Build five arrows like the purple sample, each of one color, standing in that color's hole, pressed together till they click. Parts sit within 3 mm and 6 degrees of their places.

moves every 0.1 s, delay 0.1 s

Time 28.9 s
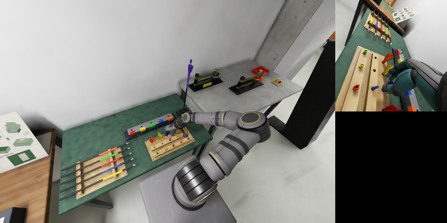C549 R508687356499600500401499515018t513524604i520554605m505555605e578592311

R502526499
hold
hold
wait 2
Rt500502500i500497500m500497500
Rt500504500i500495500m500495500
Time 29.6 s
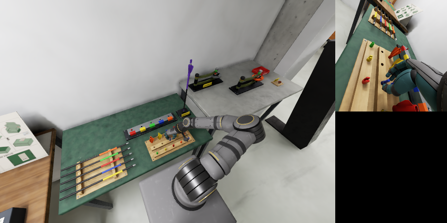C549 R509695355500600500401500515018t513524604i520554605m505555605e579598313

Ri500494500m500495500
Rt500503501i500494500m500495500
Rt500503501i500494500m500495500
Rt500504500i500494500m500495500
Rt500506500i500495500m500495500
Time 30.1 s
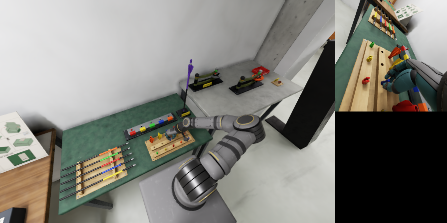C549 R509695355500600500401500515008t513528605i520548606m505549605e579598313

Rt500506500m500495500
Rt500502499i499497499m500499499
Rt500503498m500499498
R500499501i499497499
R500494501t500505499i499496499m500497500
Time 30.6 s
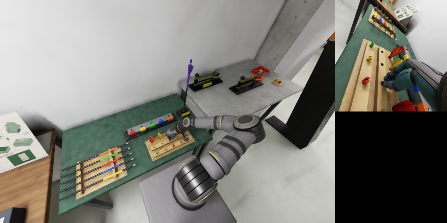C549 R509695355500600500401500515000t513532605i520543606m506544605e579598313

R500486501
R499467500
R499450502
R496440509
R492442518
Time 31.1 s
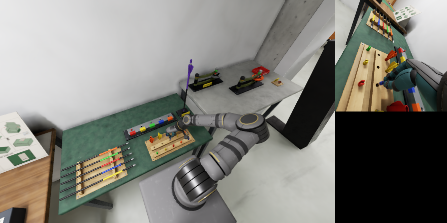C549 R509687356500600500401500515000t513532605i520541605m506544606e579593310

R484459534
R477479549
R472494560
R470502563
R470504564e465529543
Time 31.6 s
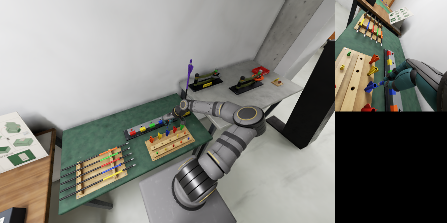C549 R503671370500600500401500514000t513532605i520541605m506544606e573588315

R471508562
R474519556
R479530547
R486532530
R493526515
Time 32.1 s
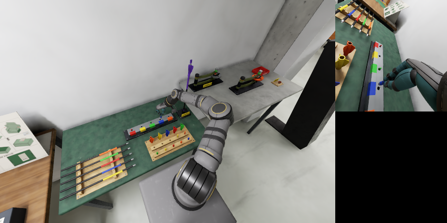C549 R491676393500600499401500514000t513532605i520541605m506544606e557602332

R498515505
hold
hold
R501501500
hold
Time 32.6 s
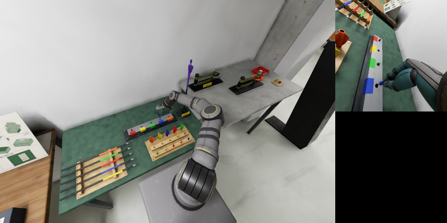C549 R490683397500600500401500514000t513532605i520541605m506544606e553607334

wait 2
R499504502
R499509503
R498513503
R499515502
R499516499
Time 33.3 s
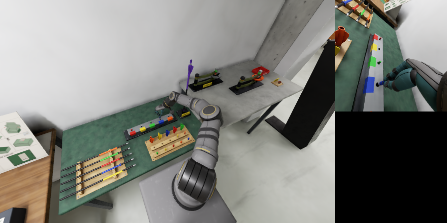C549 R490686398500600500401500514000t513532605i520541605m506544606e552609335

R500517497
R500516497
R500514498
R500510499
hold
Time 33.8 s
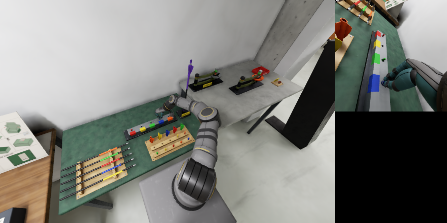C549 R489692397500600500401500514000t513532605i520541605m506544606e551613335

hold
hold
hold
Rt500503499i500499500m499499499
Rt500499499i501505501m500504499
Rt500494499i500511500m500509499
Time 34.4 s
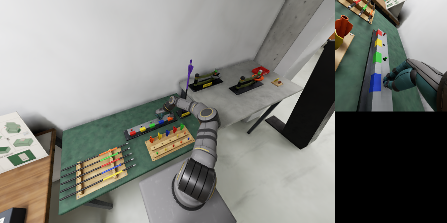C549 R489694397500600500401500514000t513532605i520541605m505544606e551614335

Rt500492500i500513500m500510500
Rt500493500i500511499m500508500
Ri500506500
Rm500501500
Ri499500500
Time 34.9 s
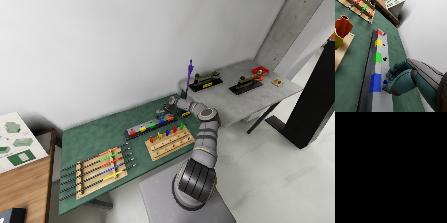C549 R489693397500600500401500514018t513524604i520555605m505555605e551614335

R500496500
R500491500
R504481496
R511469488
R521466477e533469482
R532474466e542471474
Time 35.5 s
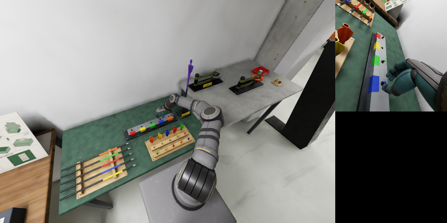C549 R491687395500600500401500515018t513524604i520555605m505555605e554610334

R539485459e545476468
R543493455e544480464
R544495453e541481461
R544496453e538483458
R543498453e535486456
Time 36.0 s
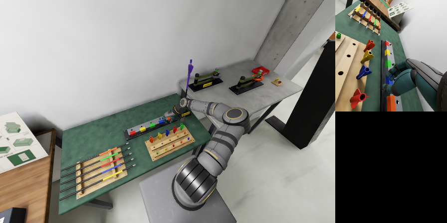C549 R507681379500600501401500515018t513524604i520555605m505555605e571599322

R542503454e531491456
R536516462
R524535474
R512543487
R504539495
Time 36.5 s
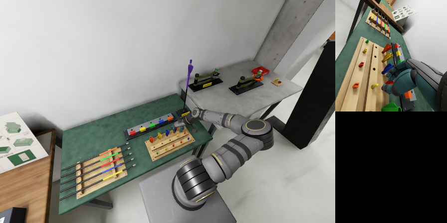C549 R522687363500600500401500515018t513524604i520555605m505555605e583597307

R501525499
hold
R500504500
hold
hold
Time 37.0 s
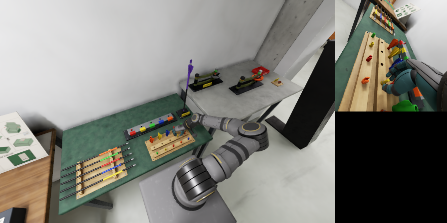C549 R523696362500600500401500514018t513524604i520555605m505555605e583603308

hold
Rt500502500i500498500m500497500
Rt500504500i500496500m500495500
Rm500495500
Rt500504500i500496500m500495500
Rt500504500i500496500m500495500
Ri500496500m500495500
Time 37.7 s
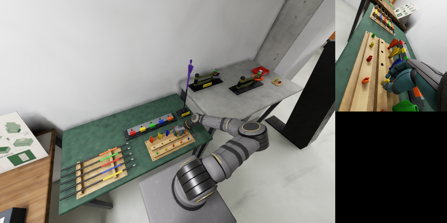C549 R523695362500600500401500515009t513528604i520551605m505549605e583603308

Rt500504500i500495500m500495500
Rt500504500i500495500m500496500
Rt500504500i500495500
Rt500502499i500499499m500499499
R500499501t500503499m500499499
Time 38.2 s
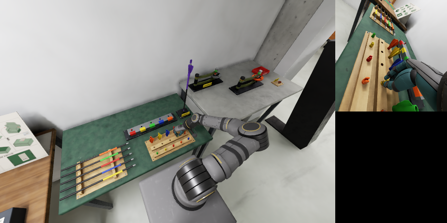C549 R523695362500600500401500515000t513532605i520545606m506543606e583603308

R500494501
R500486501t500504499i499497499m500497499
R500467500
R498450501
R491440503
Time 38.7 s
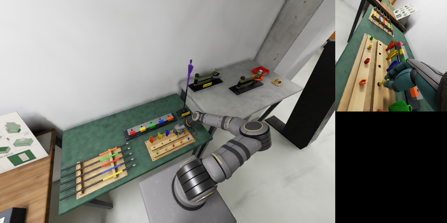C549 R523689362500600500401500515000t513532604i520546605m506542605e583600307

R481442505e492467495
R463459510e485478511
R448477515e478488527
R437493518t501504499m500500501
R433500520
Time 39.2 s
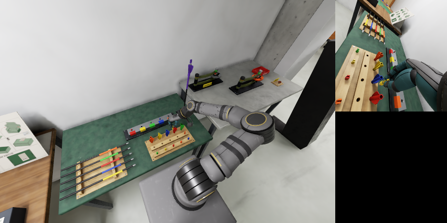C549 R511671366500600500401500515000t513532604i520546605m506541605e579588308

R432503519
R432503519
R432503519
R433503519
R433503519
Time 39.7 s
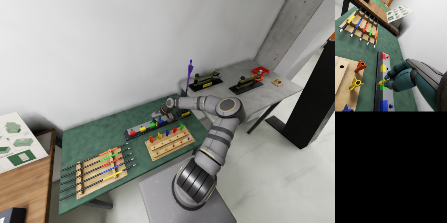C549 R483672373500600499401500514000t513533604i520546605m506542606e562588325

R434505518
R440516516
R451528514
R469530509
R485524505m500499499
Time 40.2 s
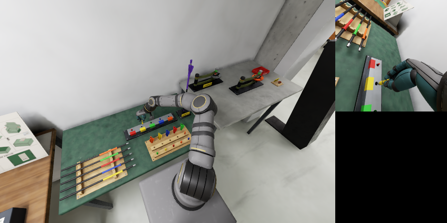C549 R459678380500600499401500514000t513533604i520546605m506542606e541594336

R496514502
hold
hold
hold
hold
R501503500
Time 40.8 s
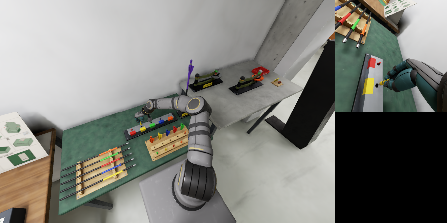C549 R456683381500600500401500514000t513533604i520546605m506541605e537599338

R501507501
R501512501
R500515500
R500517500
R500518500
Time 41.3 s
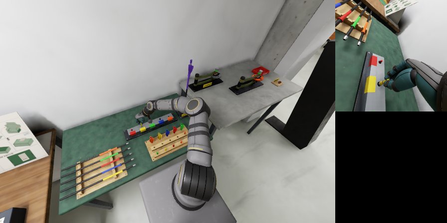C549 R456687381500600500401500514000t513533604i520546605m506541605e537601338

R500517500
R500515500
R501509500
hold
hold
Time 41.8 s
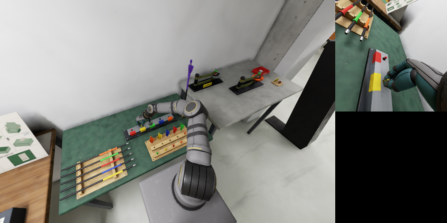C549 R456693381500600500401500514000t513533604i520546605m506541605e535606339

R500500500
hold
hold
Rt500502500i500498500
Rt500501500i500499500
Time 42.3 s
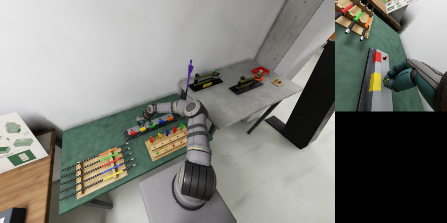C549 R456694381500600500401500515000t513533604i520546605m506541605e535606339

Rt500499500i500501500m500501500
Rt500498500i500502500m500502500
Rt500497500i500503500m500503500
Rt500497500i500503500m500504500
Rt500492500i500508500m500512500
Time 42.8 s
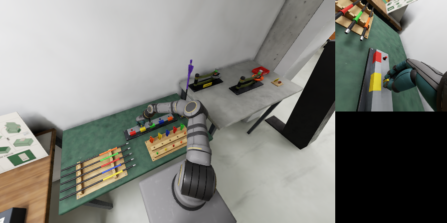C549 R456694381500600500401500515003t513530605i520549606m506543605e535606339

Rt500495500i500506500
hold
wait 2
Rt500499500
R500496500
R500491500
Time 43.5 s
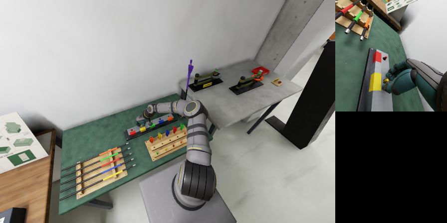C549 R456694381500600500401500514018t513525605i520555606m506555605e535606339

R508480499
R521469497e524478493
R538467495
R554475492
R565487490
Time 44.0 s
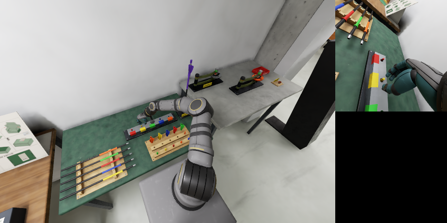C549 R462685380500600500401500515018t513524605i520555606m506555605e541600337

R570494489
R572497488
R572497488
R572497488
R572497489
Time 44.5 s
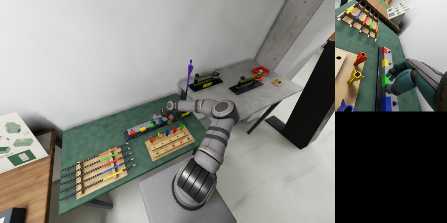C549 R489682376500600500401500515018t513524605i520555606m506555605e563595327

R572497489
R572498489e536506461
R571499489e532508461
R570501489
R561514491
